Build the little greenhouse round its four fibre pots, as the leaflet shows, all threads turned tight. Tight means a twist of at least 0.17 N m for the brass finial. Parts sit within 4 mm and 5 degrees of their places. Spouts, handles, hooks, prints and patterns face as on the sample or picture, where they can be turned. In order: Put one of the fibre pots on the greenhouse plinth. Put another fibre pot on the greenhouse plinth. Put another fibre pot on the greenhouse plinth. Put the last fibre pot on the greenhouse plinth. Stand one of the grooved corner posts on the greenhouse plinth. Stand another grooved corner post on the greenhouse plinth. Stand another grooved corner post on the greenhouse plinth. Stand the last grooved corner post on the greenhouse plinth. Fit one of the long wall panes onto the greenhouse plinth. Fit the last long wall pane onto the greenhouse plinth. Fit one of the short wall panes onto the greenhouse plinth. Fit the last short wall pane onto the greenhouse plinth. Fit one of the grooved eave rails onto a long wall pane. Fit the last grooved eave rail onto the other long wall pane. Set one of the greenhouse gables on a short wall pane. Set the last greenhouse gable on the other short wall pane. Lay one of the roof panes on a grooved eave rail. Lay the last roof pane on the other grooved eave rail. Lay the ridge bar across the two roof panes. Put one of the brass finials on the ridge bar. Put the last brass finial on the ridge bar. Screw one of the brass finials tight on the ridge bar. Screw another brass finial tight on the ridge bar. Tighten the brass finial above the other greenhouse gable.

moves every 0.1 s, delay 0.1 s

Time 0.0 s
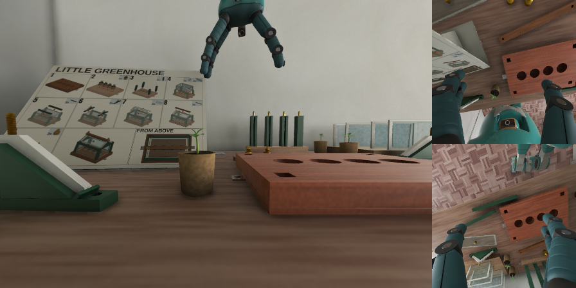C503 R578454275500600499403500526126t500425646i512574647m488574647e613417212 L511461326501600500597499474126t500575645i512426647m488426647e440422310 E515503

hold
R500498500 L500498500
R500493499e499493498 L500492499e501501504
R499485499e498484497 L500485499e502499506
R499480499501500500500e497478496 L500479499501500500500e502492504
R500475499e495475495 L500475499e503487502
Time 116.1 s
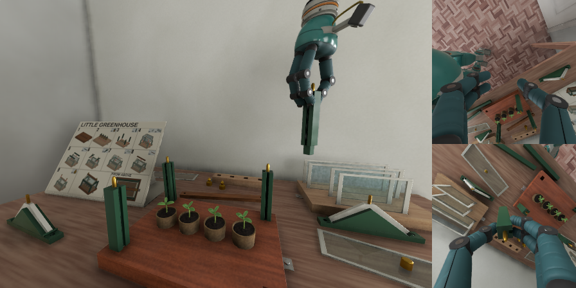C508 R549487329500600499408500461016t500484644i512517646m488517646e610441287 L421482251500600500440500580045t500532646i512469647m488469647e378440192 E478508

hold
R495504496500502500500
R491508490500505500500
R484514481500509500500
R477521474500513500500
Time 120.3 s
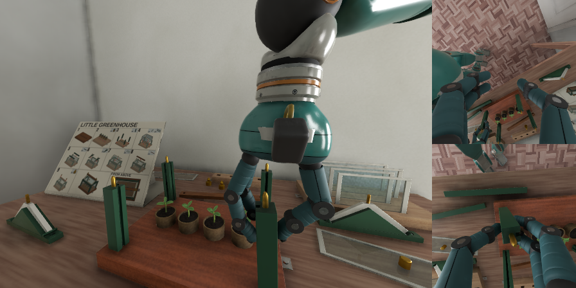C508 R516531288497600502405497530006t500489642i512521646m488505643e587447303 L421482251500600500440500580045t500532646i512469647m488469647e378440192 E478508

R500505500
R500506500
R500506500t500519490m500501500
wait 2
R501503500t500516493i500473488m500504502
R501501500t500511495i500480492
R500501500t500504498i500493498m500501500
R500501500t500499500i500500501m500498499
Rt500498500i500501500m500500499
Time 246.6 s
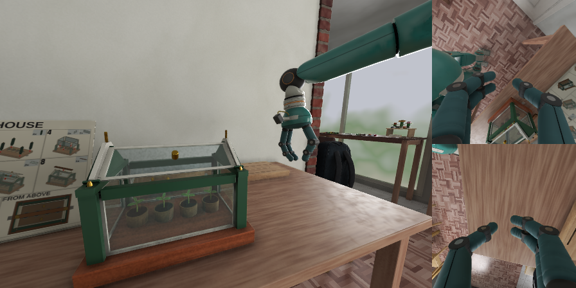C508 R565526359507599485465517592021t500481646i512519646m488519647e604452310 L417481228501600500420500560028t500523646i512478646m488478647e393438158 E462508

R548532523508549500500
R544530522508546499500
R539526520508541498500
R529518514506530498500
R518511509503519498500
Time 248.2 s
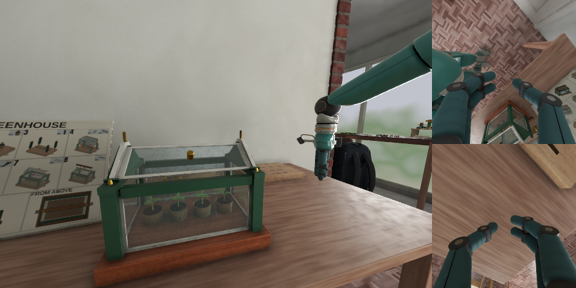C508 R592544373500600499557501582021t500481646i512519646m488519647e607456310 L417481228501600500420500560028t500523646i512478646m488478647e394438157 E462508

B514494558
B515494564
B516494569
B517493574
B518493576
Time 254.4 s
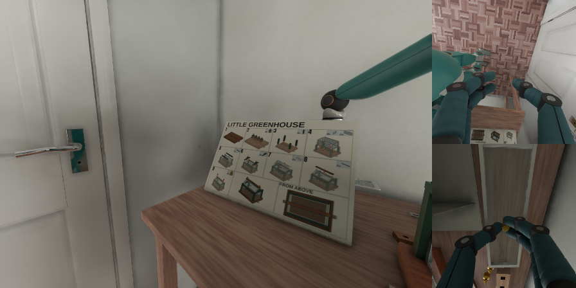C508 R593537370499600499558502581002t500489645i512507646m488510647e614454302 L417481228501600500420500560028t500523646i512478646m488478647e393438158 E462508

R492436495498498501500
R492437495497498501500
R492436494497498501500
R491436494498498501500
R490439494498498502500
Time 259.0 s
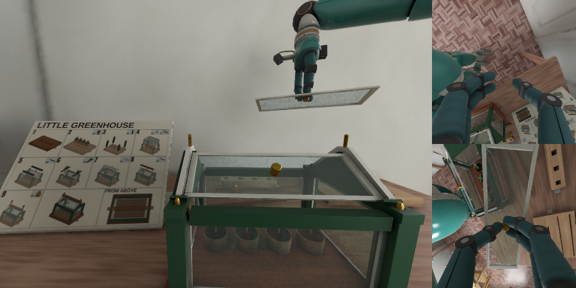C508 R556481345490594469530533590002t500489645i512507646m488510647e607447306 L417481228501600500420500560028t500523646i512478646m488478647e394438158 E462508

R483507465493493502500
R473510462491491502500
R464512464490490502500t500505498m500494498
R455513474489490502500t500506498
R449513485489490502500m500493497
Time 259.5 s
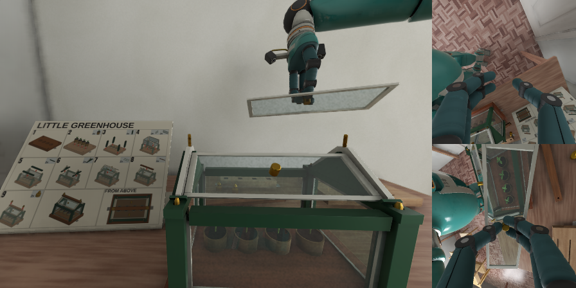C508 R544485328492589456517545588002t500489645i512507646m488510647e606447307 L417481228501600500420500560028t500523646i512478646m488478647e394438158 E462508

R450515495491491501500e458499526
R457517501493493501500i500498499
R471522503495495501500
R483528503t500504498i500499499m500494497
R493530502499499500500t500505498i500499500
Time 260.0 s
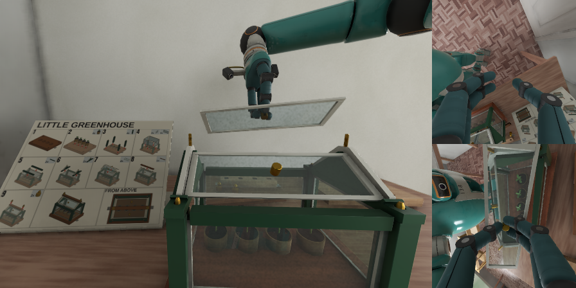C508 R521494323499581441503559581001t500490645i512507646m488510647e587448319 L417481228501600500420500560028t500523646i512478646m488478647e394438158 E462508

R498528501
R500520501
R500512500t500504498m500495498
R500506500
Ri500499499
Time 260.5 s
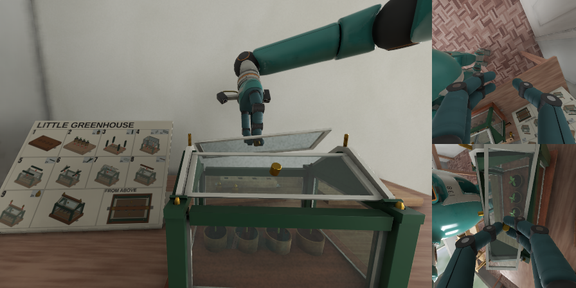C508 R519507324499580440502560580002t500490645i512507647m488510646e584453321 L417481228501600500420500560028t500523646i512478646m488478647e394438158 E462508

hold
hold
R501499498501500503500
R501500496501500506500
R502501495501499508500
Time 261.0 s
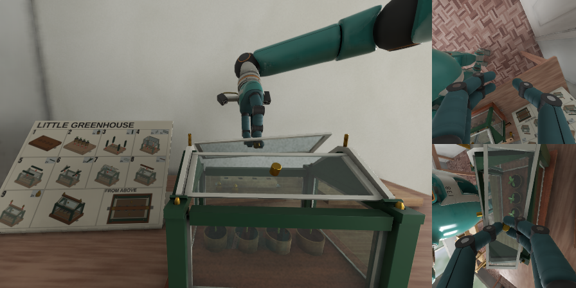C508 R520507323497581441500559581002t500490645i512507646m488510646e587453320 L417481228501600500420500560028t500523646i512478646m488478647e394438158 E462508

R502503495500499509500
R501504495500499506500
R501505496
R501505497
R501505497
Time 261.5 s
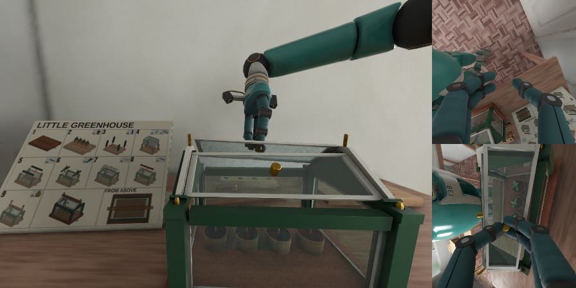C508 R520509321490580441494558581002t500490645i512507646m488510646e591453318 L417481228501600500420500560028t500523646i512478646m488478647e394438158 E462508

R501505497500499499500
R500506497500499498500
R499505498500498498500
R499503499500499498500
R499502499
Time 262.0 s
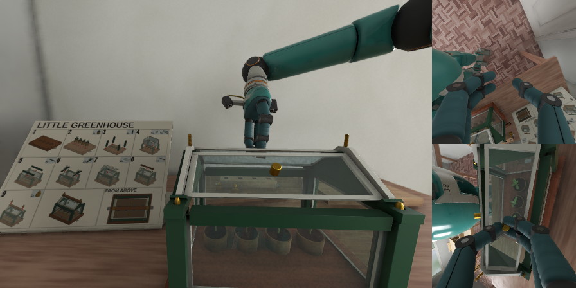C508 R520512320492581441493558581002t500490645i512507646m488510646e590454319 L417481228501600500420500560028t500523646i512478646m488478647e394438158 E462508

Rt500505498m500494498
Rt500506498i500499500
hold
R500500500
hold
hold
hold
R500500500
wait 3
Rt500505498
Rt500502499i500499500m500497499
Rt500499500i500501500m500501500
Rt500498500i500502500m500502500
Rt500497500i500503500m500503500
Rt500496500i500504500m500504500
Rt500497500i500504500
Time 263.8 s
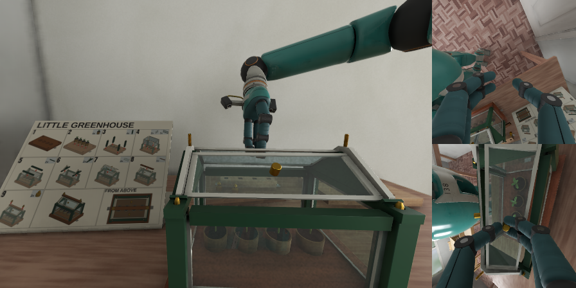C508 R520512320493581441494558581006t500487645i512509646m488513646e590454319 L417481228501600500420500560028t500523646i512478646m488478647e394438158 E462508

Rt500499500i500504500
Rm500501500
R500498502t500496500i500509500m500506500
R500494505i500510500m500507500
R501491507500499500500t500496500
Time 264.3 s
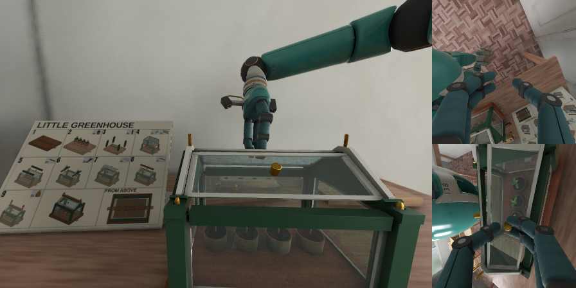C508 R520511320493581441494558581013t500485645i512514646m488516647e590454319 L417481228501600500420500560028t500523646i512478646m488478647e394438158 E462508

R501489507i500502500m500501500
R501491506i500499500m500498500
hold
Rm500498500
Ri500499501
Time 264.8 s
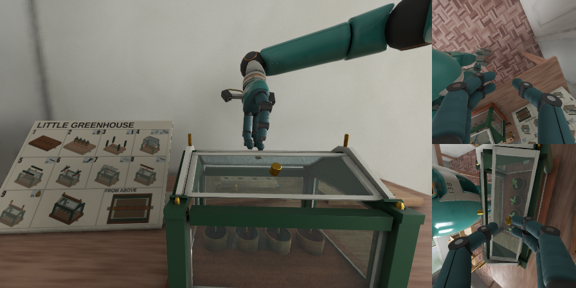C508 R521507323494581441493558581021t500481645i512519646m488519646e589453319 L417481228501600500420500560028t500523646i512478646m488478647e394438158 E462508

hold
R499501500500502499500
R499502501500503497500
R499505500500505494500
R499507500501506493500
R499509498501505495500
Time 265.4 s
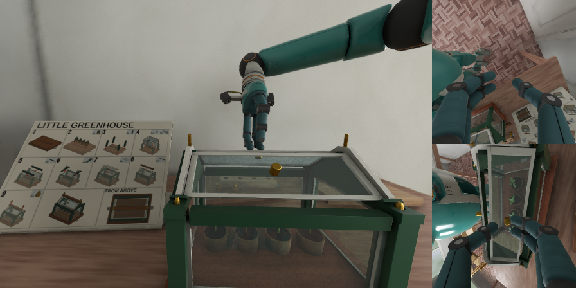C508 R520509323495581442502558581021t500481645i512519647m488519646e587453320 L417481228501600500420500560028t500523646i512478646m488478647e394438158 E462508

R499509496500503497500i500498500
R500508495t500502499i500497499m500499499
R500506496t500505499i500495499m500496499
R500503498t500501500i500498500m500499500
Rt500503499i500497499m500497500
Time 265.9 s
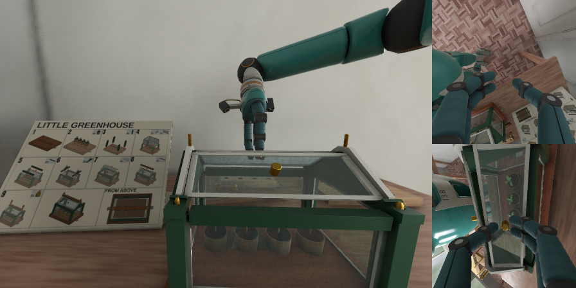C508 R520512321496581442507558581017t500483645i512516646m488518646e588454320 L417481228501600500420500560028t500523646i512478646m488478647e394438158 E462508

Rt500498501i500501500m500500501
Rt500503501i500496501m500497501
Ri500497501m500496501
Rt500504500i500495500m500495500
Rt500505500i500494500m500494500
Rt500505500i500494500m500494500
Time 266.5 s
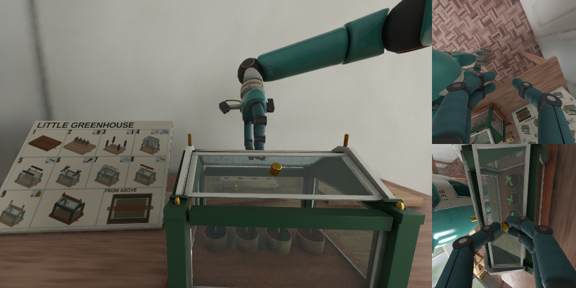C508 R520513321496581442507558581008t500487645i512511647m488512647e588454320 L417481228501600500420500560028t500523646i512478646m488478647e394438158 E462508

Rt500502500i500495500m500494500
Rt500502499i500498499m500497499
Rt500505497i500497498m500496497
Rt500506497
Rt500507498i500496499m500495498
Ri500496499
Rt500506498
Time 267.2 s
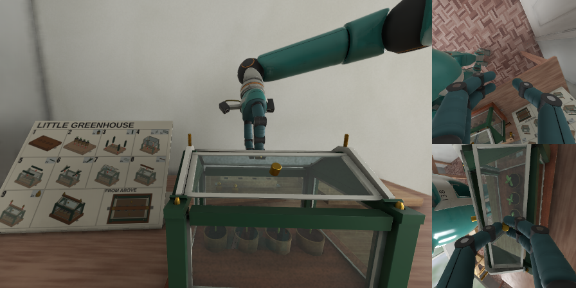C508 R520513321496581442507558581002t500489646i512507647m488510647e588454320 L417481228501600500420500560028t500523646i512478646m488478647e394438158 E462508

Ri500496498
hold
R500500501
R500499501
R501498500500499501500
R501497499
R501497497500498501500
R501498497501498501500
R501498498500498501500
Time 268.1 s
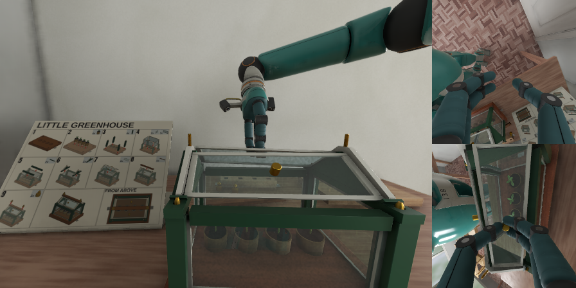C508 R520511320497581442504558581001t500490645i512506646m488510647e588454320 L417481228501600500420500560028t500523646i512478646m488478647e394438158 E462508

R501499499500499501500
hold
hold
hold
R500500499499500500500
R500500499498500499500
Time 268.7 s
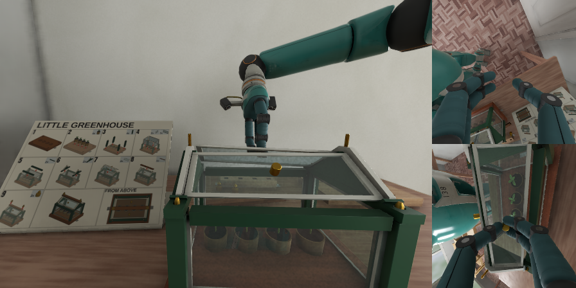C508 R521511320496582442502558582001t500490645i512506646m488510647e589454320 L417481228501600500420500560028t500523646i512478646m488478647e394438158 E462508

R500501499498499498500
R499502498499498498500
R499503498
R499502499500499498500
hold
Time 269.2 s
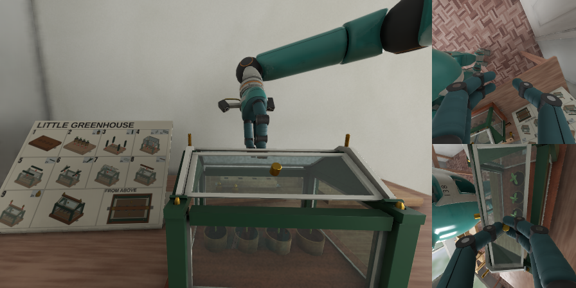C508 R520512319499580441503559580001t500490645i512506646m488510647e587454321 L417481228501600500420500560028t500523646i512478646m488478647e394438158 E462508

hold
R500500500
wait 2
Rt500503498i500499499m500496498
Rt500499499i500504500m500500499
Rt500496500i500506500m500503499
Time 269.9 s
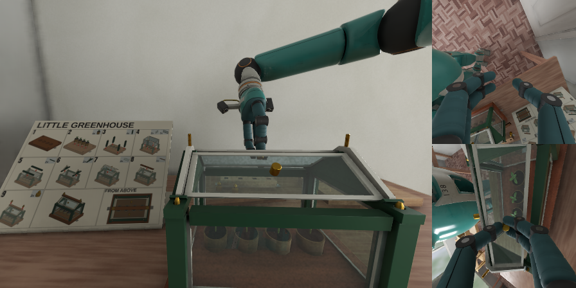C508 R520512319501580441503559580001t500490645i512506646m488510647e586454321 L417481228501600500420500560028t500523646i512478646m488478647e394438158 E462508

Ri500507501m500503500
Ri500506501m500503500
Rt500496500i500508500m500505500
R500495503t500494500i500507500m500507500
R500490507i500504500m500505500
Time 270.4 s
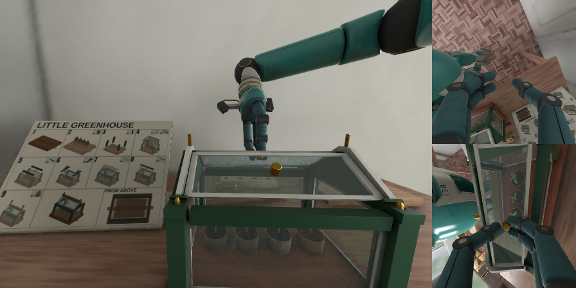C508 R520512319501580441503559580014t500484645i512516647m488515647e586454321 L417481228501600500420500560028t500523646i512478646m488478647e394438158 E462508

R500489508
R500490507
R500493505
hold
hold
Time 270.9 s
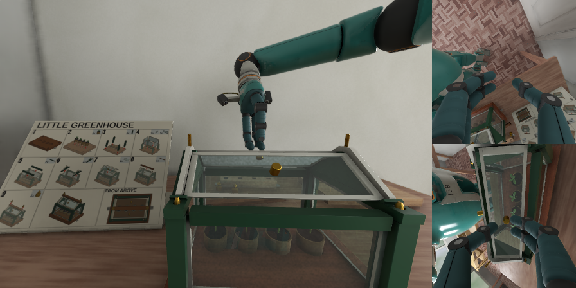C508 R520507323501580441503559580021t500480645i512519647m488519647e585453321 L417481228501600500420500560028t500523646i512478646m488478647e394438158 E462508

hold
R500498502501500500500t500491500i500509500m500508500
R500496506503499500500
R500498514508497500500t500493500i500507500m500507500
R499503521513496500500
R499513530518495501500
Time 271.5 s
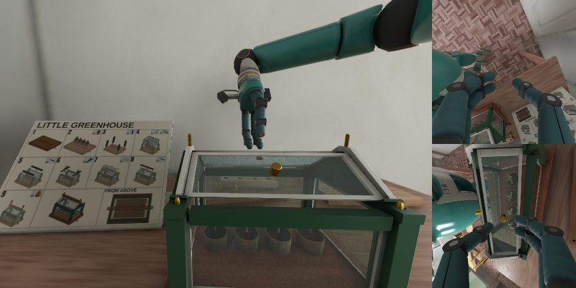C508 R520507327502585448500552585037t500472645i512527647m488526647e584452321 L417481228501600500420500560028t500523646i512478646m488478647e394438158 E462508

R499524536521494502500e498498500
R500535536521494502500
R500541532520494502500
R501547527517495501500
R500549523514496502500
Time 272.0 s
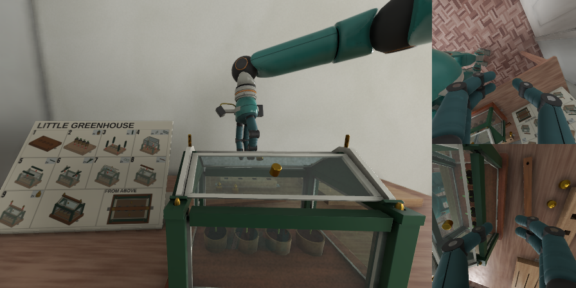C508 R520522344503598479490522597038t500472645i512527647m488527647e584454322 L417481228501600500420500560028t500523646i512478646m488478647e394438158 E462508

R500547517511497502500
R500542513508498501500
R500530509506498501500e497508503
R500519506504499501500e498503501
R500508503
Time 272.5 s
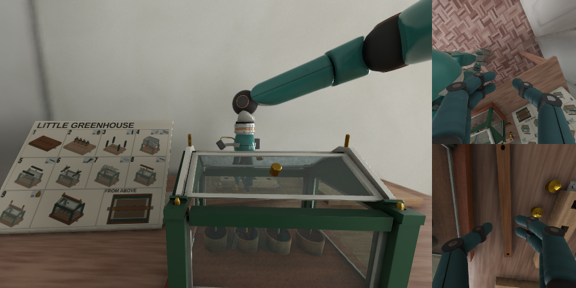C508 R520545354501600497484503599038t500472645i512527647m488527647e582461324 L417481228501600500420500560028t500523646i512478646m488478647e394438158 E462508

hold
hold
hold
R499504500
R499510499
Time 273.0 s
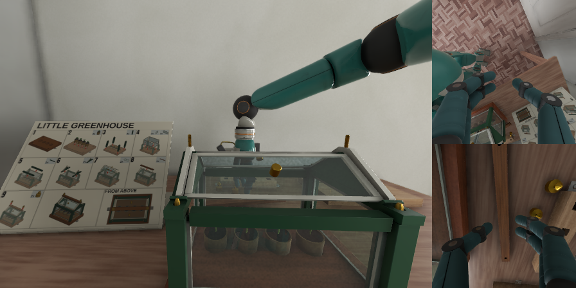C508 R520547354500600499484501599038t500472645i512527647m488527647e582462324 L417481228501600500420500560028t500523646i512478646m488478647e394438158 E462508

R499518499
R499522500501500500500i500499500m500499500
R499518500t500504499i500497499m500497499
R500512499t500502500i500498500m500498500
R500506500t500504499i500497499m500496499
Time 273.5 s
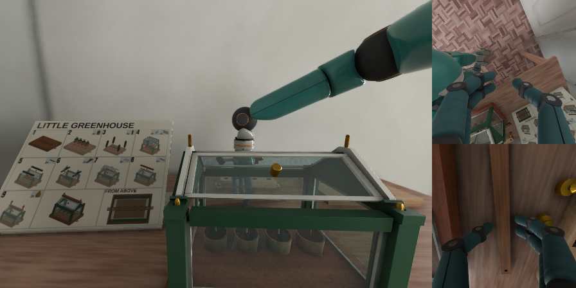C508 R519556354500600499484501599035t500473645i512526646m488526646e580466325 L417481228501600500420500560028t500523646i512478646m488478647e394438158 E462508

Rt500499500i500501500m500501500
Rt500499500i500501500m500501500
Rt500503501i500497501m500497501
Rt500510501i500489501m500489501
Rt500511500i500489500m500489500
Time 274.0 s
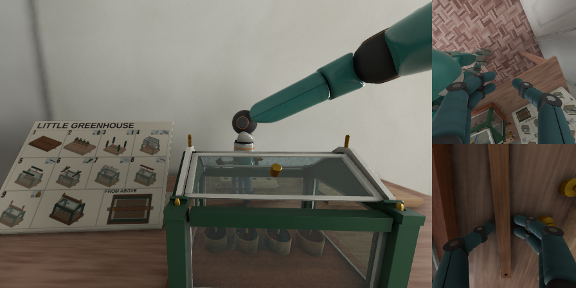C508 R519557354500600500484500599028t500477646i512522647m488522647e580467325 L417481228501600500420500560028t500523646i512478646m488478647e394438158 E462508

Rt500512496i500490497m500490497
Rt500522490i500483493m500483493
Rt500525488i500481492m500481492
Rt500525488i500481492m500481492
Rt500525487i500479491m500480491
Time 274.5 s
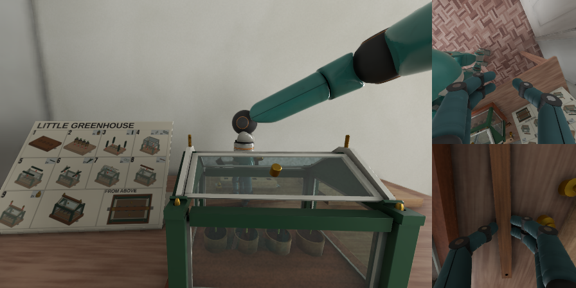C508 R519557354500600499484501599018t500482645i512518646m488518646e580467325 L417481228501600500420500560028t500523646i512478646m488478647e394438158 E462508

Rt500525487
Rm500479491
Rt500526487
R500499500i500478491m500478491
R500494499
R500486499
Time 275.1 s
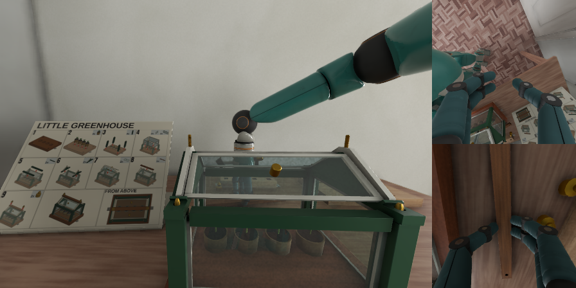C508 R519557354500600499484501599018t500482645i512518646m488518646e580467325 L417481228501600500420500560028t500523646i512478646m488478647e394438158 E462508

R500472497
R500458494500501500500
R500447489
R499442486499502500500e511475491
R499440484e511475490
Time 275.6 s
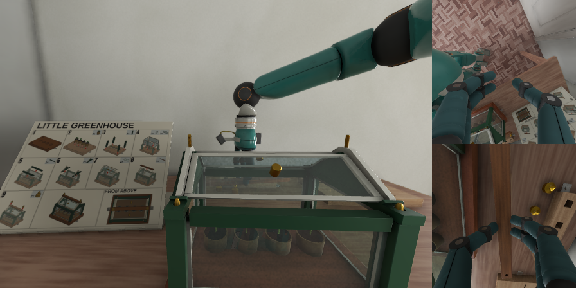C508 R519536351500600500485500599018t500482645i512518646m488518646e585459322 L417481228501600500420500560028t500523646i512478646m488478647e394438158 E462508

R500440482500502500500
R500443478500503500500
R500448472499503500500
R500454462499504500500
R499461454500505500500
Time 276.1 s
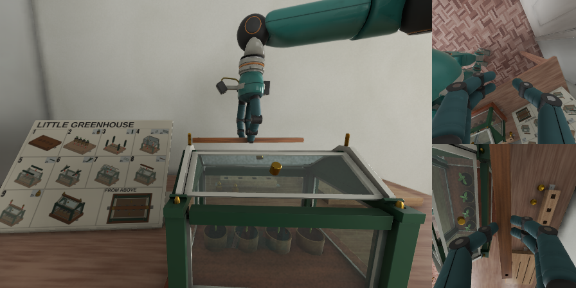C508 R519502336500600500491500600018t500482645i512518646m488518646e592446316 L417481228501600500420500560028t500523646i512478646m488478647e393438158 E462508

R499466449500506500500
R499470448500506500500e503486493
R499481454500506500500e501488494
R499494463499505500500e500492498
R499510476
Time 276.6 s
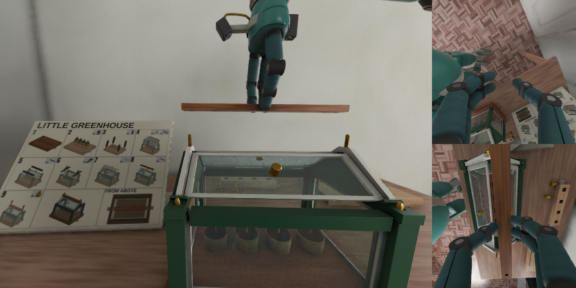C508 R519490311500600502502498600018t500482645i512518646m488518646e594441312 L417481228501600500420500560028t500523646i512478646m488478647e394438158 E462508

R499520488499501500500
R500519496
R500513499
R500507500
hold
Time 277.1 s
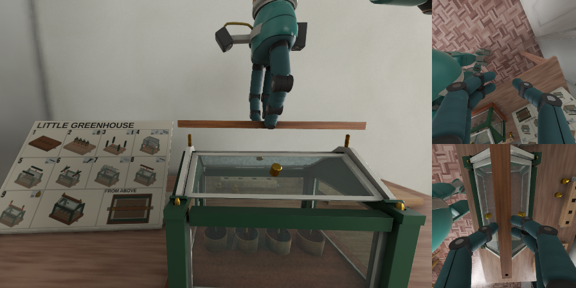C508 R519498307500600501503499600018t500482645i512518646m488518646e594442313 L417481228501600500420500560028t500523646i512478646m488478647e394438158 E462508

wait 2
R500501501
R501502501501500499500
R501503502
R501504502501500499500
R500506501
